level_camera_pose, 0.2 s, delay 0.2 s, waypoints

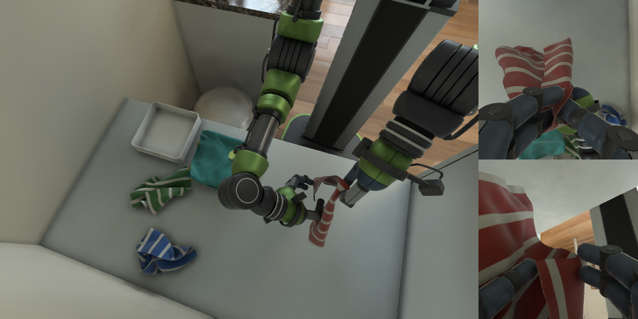R 159 646 161, 65 64 40, -53 0 85, 35, tips 0 -27 145, 12 25 146, -12 26 146. L 179 468 117, -13 98 -16, -60 -21 -77, 0, tips 0 6 146, 12 -4 146, -12 -3 147. Base. Camera 831, -5 93 37, 100 5 0
R540661290565564540447500585035t500500500i500500500m500500500 L545617279487598484440479423000t500500500i500500500m500500500 B500500500

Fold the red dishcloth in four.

R541660291565564541447500585034t500502499i500499499m500499500 Lt500469480i500524487m500523487
